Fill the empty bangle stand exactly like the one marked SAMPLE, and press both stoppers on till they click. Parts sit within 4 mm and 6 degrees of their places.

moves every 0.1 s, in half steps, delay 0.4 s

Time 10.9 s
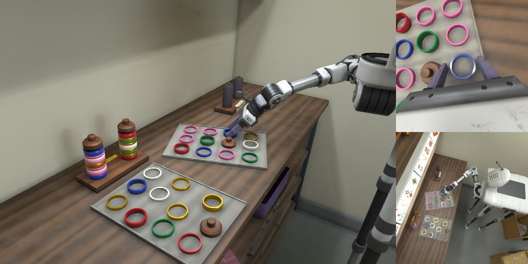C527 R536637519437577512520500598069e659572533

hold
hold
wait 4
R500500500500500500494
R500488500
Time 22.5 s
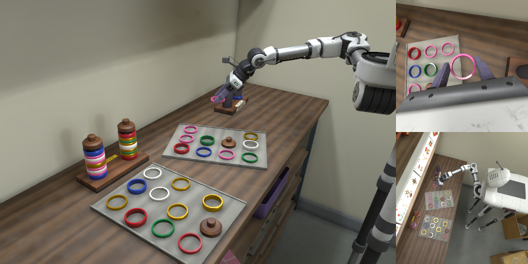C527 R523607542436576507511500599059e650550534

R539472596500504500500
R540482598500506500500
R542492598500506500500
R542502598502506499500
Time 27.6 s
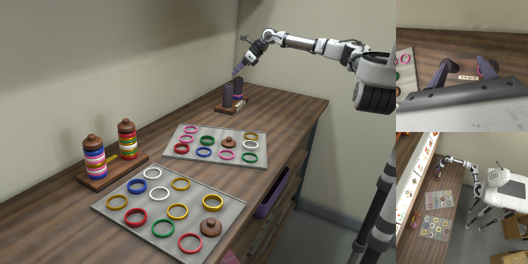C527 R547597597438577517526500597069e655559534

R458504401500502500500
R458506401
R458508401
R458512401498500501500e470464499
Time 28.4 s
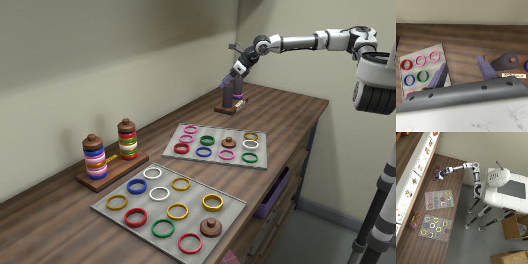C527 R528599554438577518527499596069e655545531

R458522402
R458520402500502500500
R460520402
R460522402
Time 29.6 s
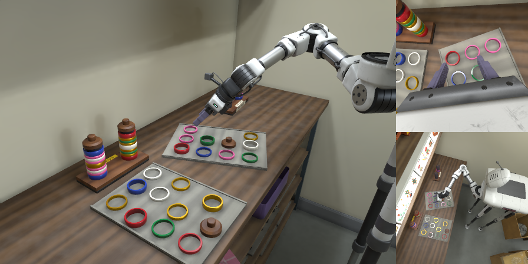C527 R501612488438576519530500595069e605544531

R458522402e407522446
R460522402
R458520402500502500500
R458520402
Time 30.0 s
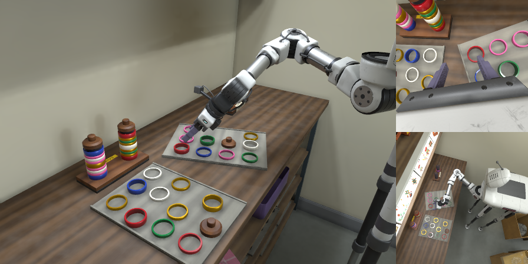C527 R493616470439576520531500595069e589548525

R458522402
R460522406e430522418
R462520407500502500500e438518417
R467516420e450518425
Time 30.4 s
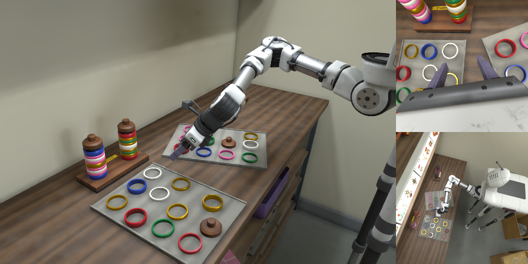C527 R483622446439577520532500595069e565555508

R475514441
R485506467
R495504487
hold
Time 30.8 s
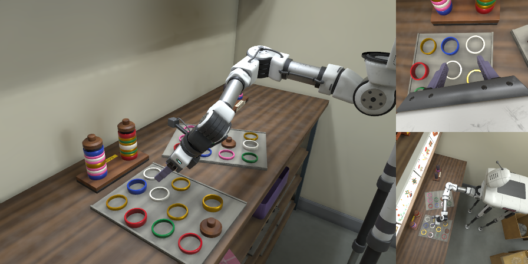C527 R475626426440577521533500594069e552559491

hold
R499516498
R499532496
R499542496
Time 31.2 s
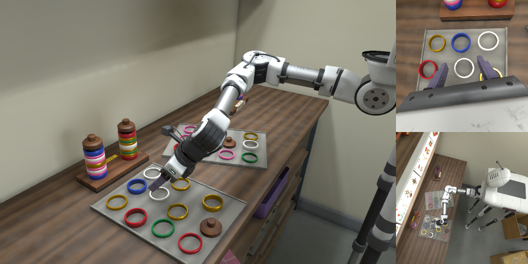C527 R473627422439577521533500594069e549561487

R499542498
R499534498
R500522500
R500512500
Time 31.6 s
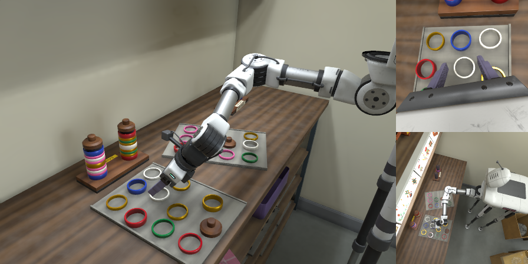C527 R472631421439577521533500595069e549563487

hold
hold
hold
R500498500500500500486
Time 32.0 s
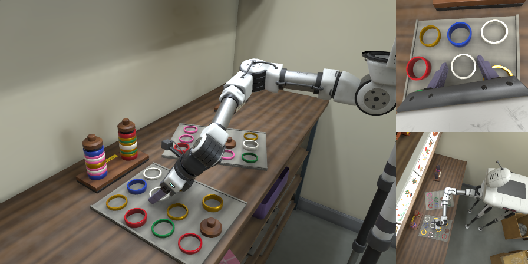C527 R472638421439577521533500595069e548567486

hold
hold
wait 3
R500488500
R500464500500500500496
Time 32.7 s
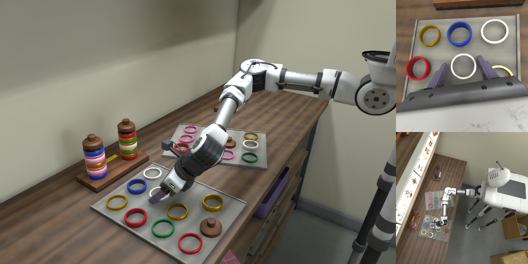C527 R472638421439577521533500595060e548567486

R502436506
R508414514e515444522
R514414537
R527432565
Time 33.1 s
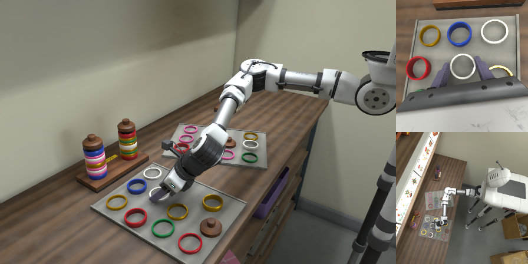C527 R472637421439577521533500595058e548567486

R535454587500498500500
R540466594
R541470596
R541472596
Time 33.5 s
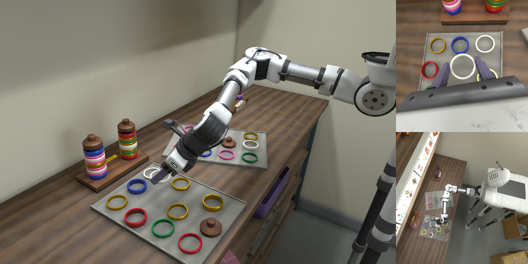C527 R474621425439576521532500595058e552557491

R541472596
R541472596500498500500e588474563
R541472596e592474555
R539470596
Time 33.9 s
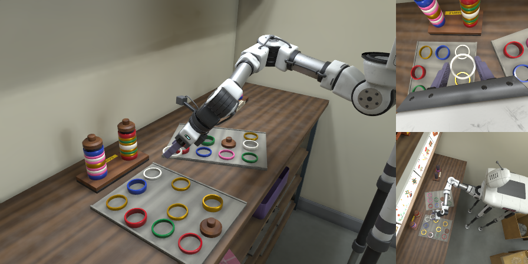C527 R483612447439576520531500595058e570549512

R539472596499500498500
R541472596
R541472596500498500500
R541472596
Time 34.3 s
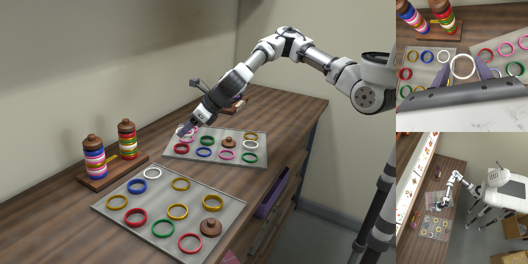C527 R492605468438576520530500595058e590544525

R541472596e599488518
R541472596
R539474596
R540480598500498500500
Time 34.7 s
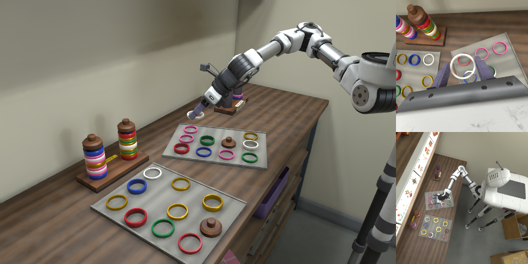C527 R501599488438576519529500596058e612542532

R542486598
R542490599
R542494599
R542500599500498500500
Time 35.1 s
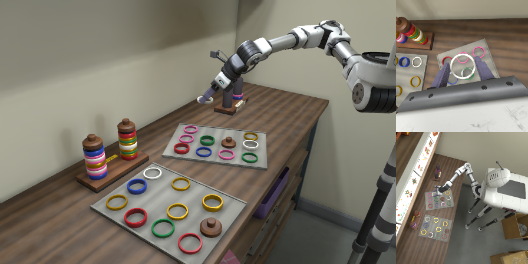C527 R509594507438576519529500596058e627541534

R542506599
R542508599
R542510598
R542510598500500500500
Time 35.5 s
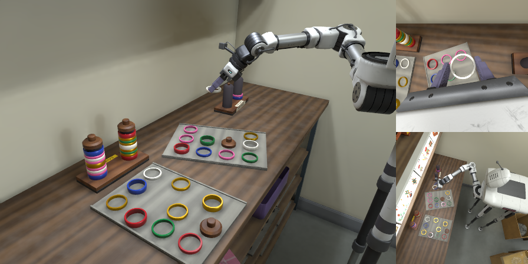C527 R519592531438577518528500596058e646546534

R542510599500498500500
R542510599
R542510599
R540510598
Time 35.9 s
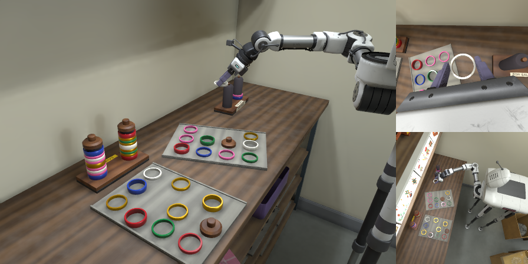C527 R528593552438577518527500596058e655552533

R542510599
R542510599500498500500
R542510599
R540512598
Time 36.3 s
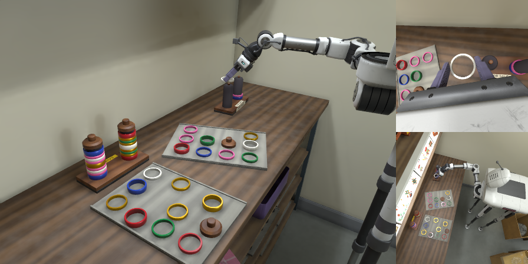C527 R537595574438577517526500597058e658559533

R542510598502500499500
R541510596
R535508581
R525506559
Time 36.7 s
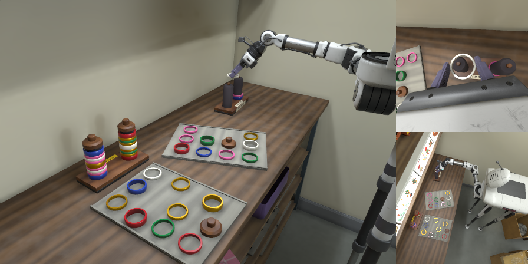C527 R546598595438577516525501597058e655564534

R514502536
R506500515
hold
R499500498500498500500
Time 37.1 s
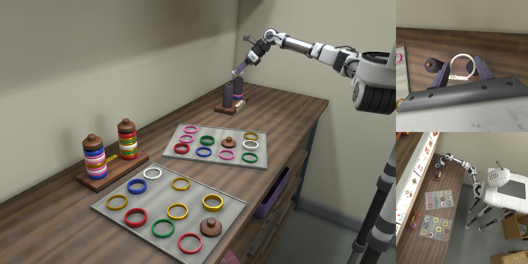C527 R554599614438577516524500597058e648567536

hold
R500500500
hold
R500508500
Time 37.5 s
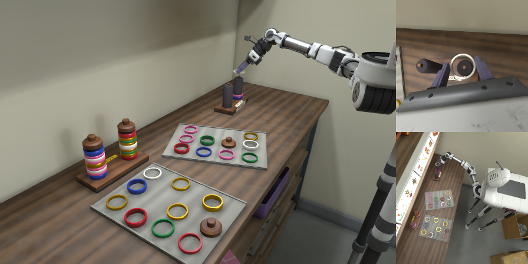C527 R555600617438577516525500597058e647567536

R501526502
R501544502
R501554502
R500562500
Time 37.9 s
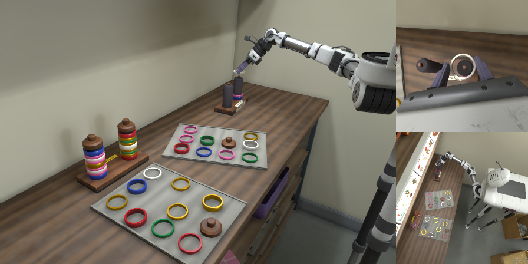C527 R555600617437577515524500597058e646567536

R499572498
R499572498
R500566500
R500550500
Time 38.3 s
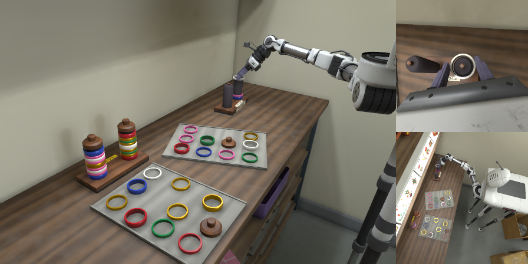C527 R555609617438577515524500597058e647571536

R500534500
R500520500
hold
hold
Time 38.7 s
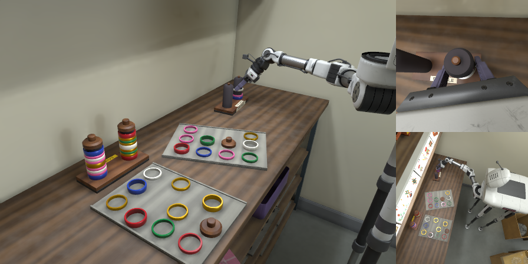C527 R555624617438577515524500597058e646579535

hold
hold
hold
R500500500500500500511
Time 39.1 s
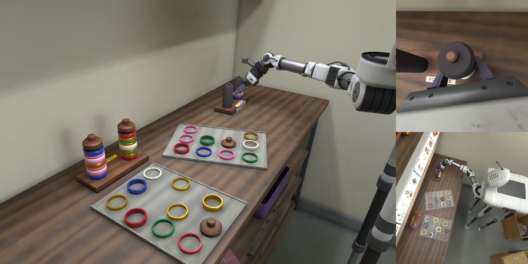C527 R555628617438577515524500597058e646581535

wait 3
R500486500
R500460500
R501430502
R501408502
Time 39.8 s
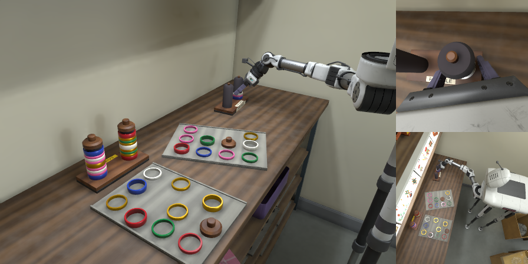C527 R555628617438577515524500597069e646581535

R495396493
R486398480
R471420458
R455454432
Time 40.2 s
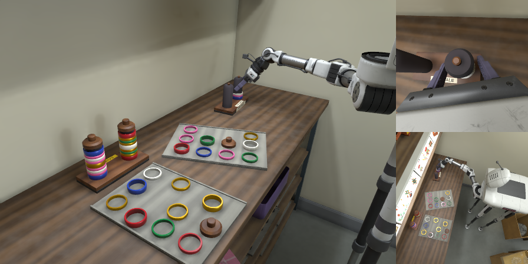C527 R555617617437576516524500597069e647574536

R442482415
R437496408500498500500
R437500408
R440500410
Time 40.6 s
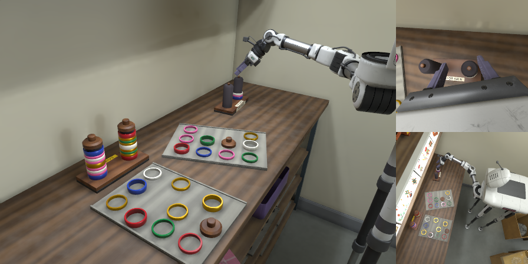C527 R551598610438577516524500597069e650565536

R437502408498498501500
R437508408
R439514408500498500500
R440520410
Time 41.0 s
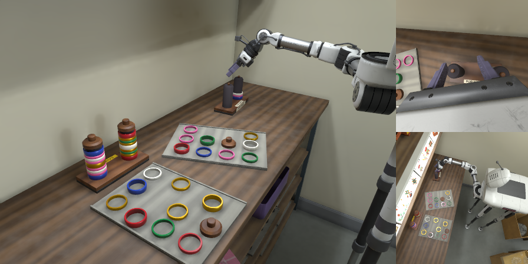C527 R539597593438577515523499597069e651563535

R441530411500498500500
R441538413
R443546417500498500500
R445552418
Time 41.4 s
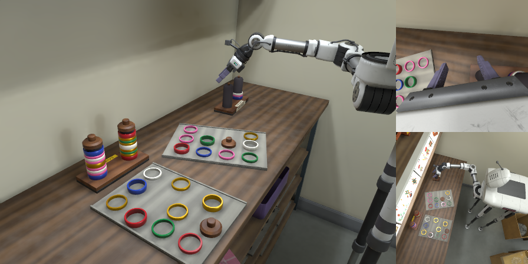C527 R526599574437577515523500597069e648559535

R446554420500498500500
R447556422
R449556421
R449556423500498500500
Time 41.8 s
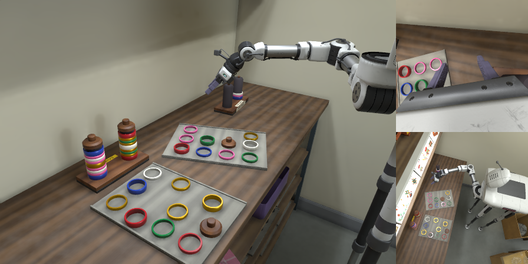C527 R512608553437577514521499598069e637559537

R456546435
R470534454
R483520472
R493508488
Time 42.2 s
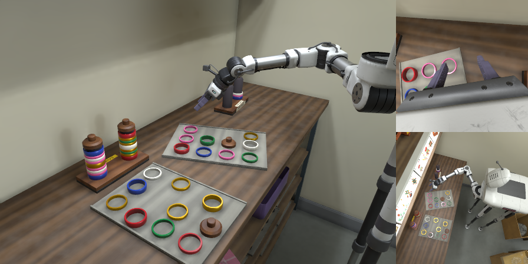C527 R500620536437577514521500598069e625564537

hold
hold
R499518498
R497536499
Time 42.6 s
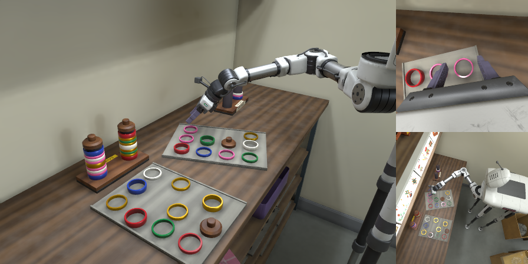C527 R494626527437577513520500598069e619568537

R497546499
R499544498
R499536498
R500524500
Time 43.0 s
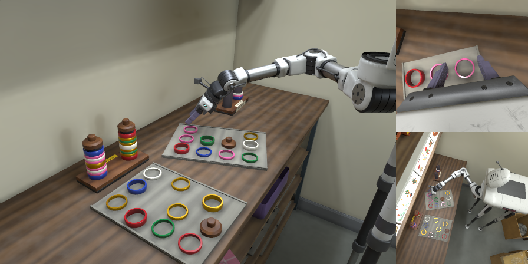C527 R494629527437577513520500598069e619570537

R500512500
hold
hold
R500502500500500500485
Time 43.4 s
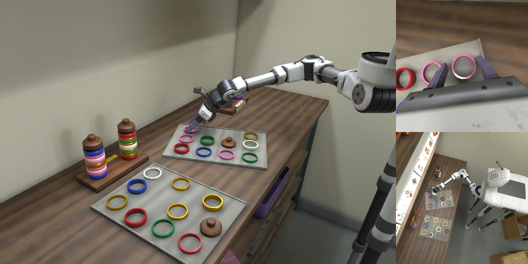C527 R494637526437577513520500598069e618575536

hold
hold
hold
hold
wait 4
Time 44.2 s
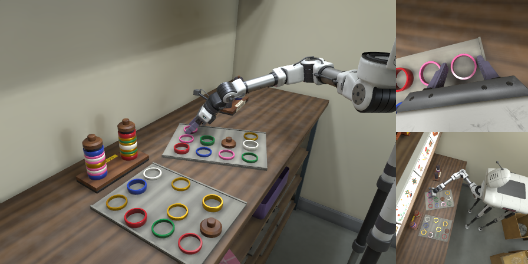C527 R494638526437576513520500598069e618575536

R500502500500500500494
R500488500e501482502
R500462500e503468503
R502432506
R509408514
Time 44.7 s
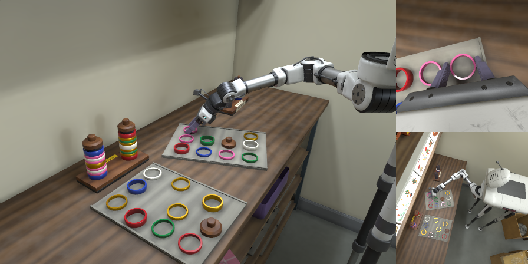C527 R494638526437576513520500598059e618575536

R521406533
R536418555
R547432572
R552440581498502501500
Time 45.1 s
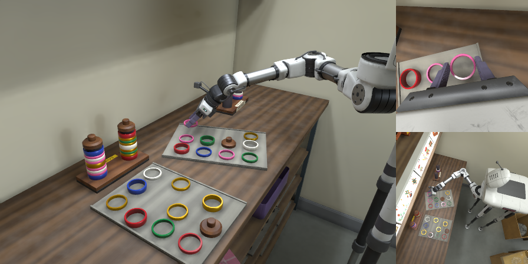C527 R495625528437576513520500598059e620567537

R555444582
R555446582
R555448584
R555452584
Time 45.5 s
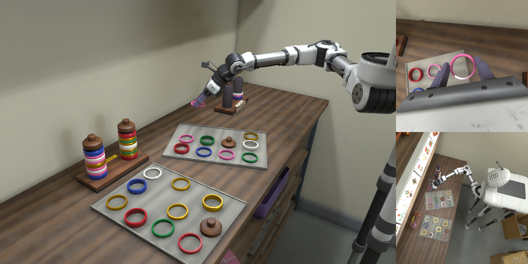C527 R504610542437576513521500598059e632558537

R558458585500502500500
R559466589
R560478590
R561490592500502500500
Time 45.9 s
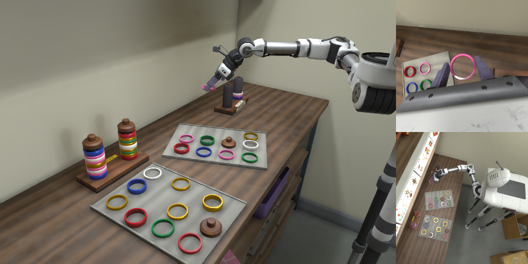C527 R515600557437576513521500598059e640556536

R561500592
R563510592
R561514592502502499500
R561518592
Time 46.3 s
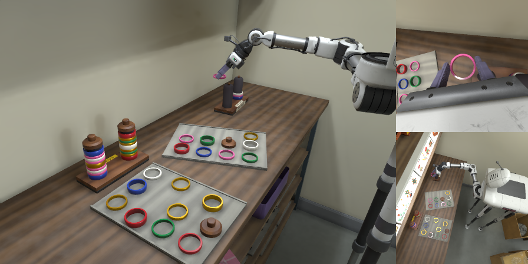C527 R529593579437576514522500598059e649558535

R560520590500502500500
R559520589500502500500
R553516576
R538512554
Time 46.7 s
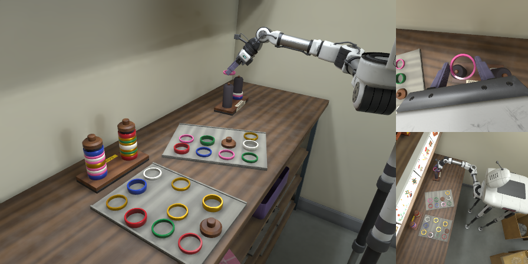C527 R543596599437576515523500597059e651563535

R521508533
R508502514
hold
hold
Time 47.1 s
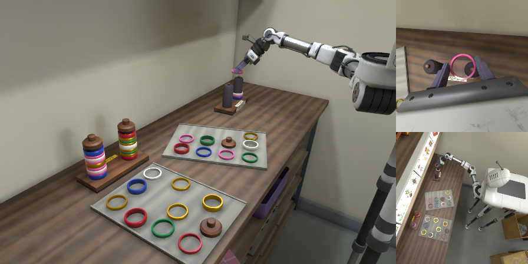C527 R553599614437576515523500597059e648566536

hold
R503518501
R503536501
R501548502
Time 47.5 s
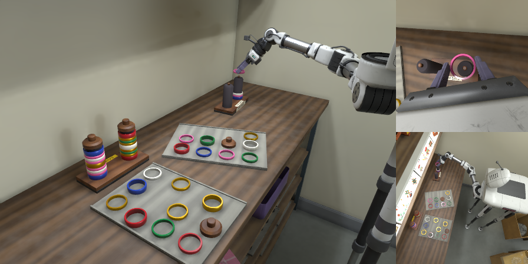C527 R555599617437576515524500597059e646567536

R501552502
R500562500
R500568500
R500564500
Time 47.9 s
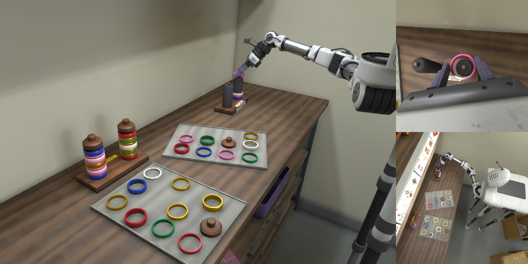C527 R555604617437576515524500597059e646569536

R499556498
R500540500
R500526500
R500512500
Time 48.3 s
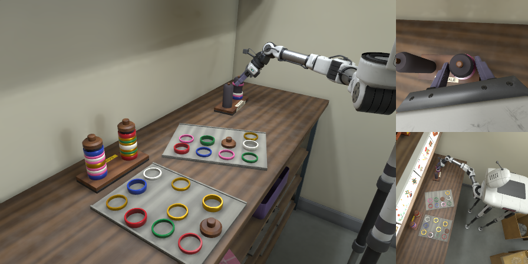C527 R555619617437576515524500597059e646577536

hold
hold
hold
R500500500500500500510
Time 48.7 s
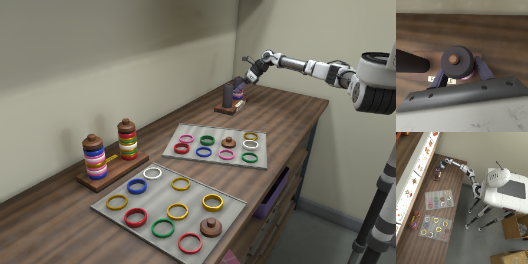C527 R555626617437577515524500597059e646580535

hold
hold
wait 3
R500486500
R500462500
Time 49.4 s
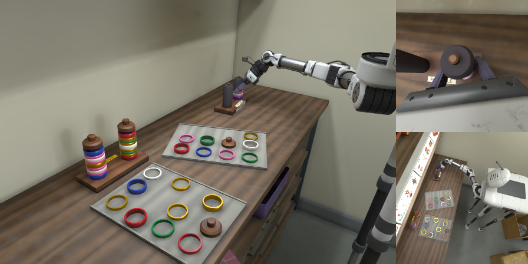C527 R555626617437577515524500597069e646580535

R500432500
R503408501
R498400490
R493404471500496500500
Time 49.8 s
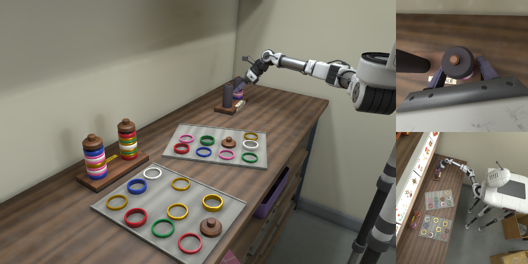C527 R555624617437577515524500597069e646580535

R486428441500490500500
R482460415500486500500
R478484397498484501500
R476496392498484501500
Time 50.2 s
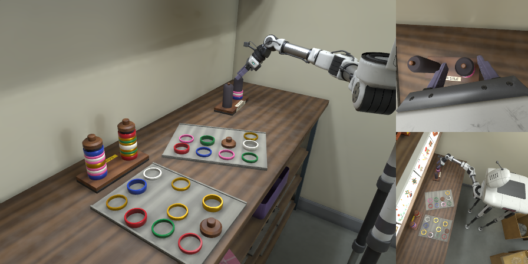C527 R555605615437576515523500597069e647571536

R475502390498482501500
R474502388500482500500
R476502387498482501500
R475504390498482501500
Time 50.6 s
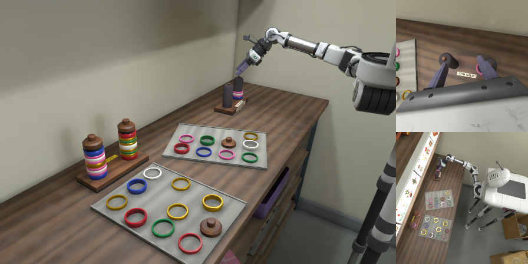C527 R551596597436576509514500599069e656566534

R476506392498482501500
R475508390500482500500
R477510389500484500500
R478512391498484501500
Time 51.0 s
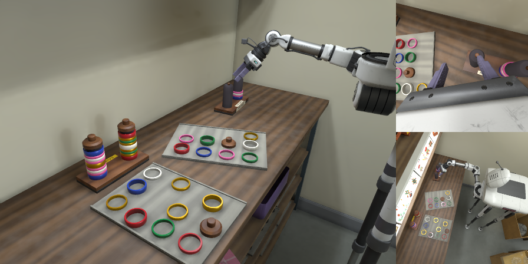C527 R545597570435576500500500600069e664566531

R478516391498482501500
R476518392498482501500
R476520393499484498500
R478522393499484498500
